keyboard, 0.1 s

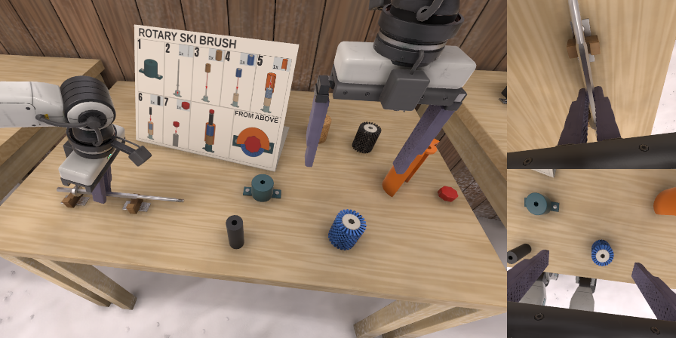R 158 275 260, 0 100 0, 99 0 -11, 128. L -338 444 316, -37 93 4, -11 0 -99, 11. Camera 484, 0 75 66, 100 0 0

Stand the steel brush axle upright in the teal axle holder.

L> d12 r11 w2 l3 x10
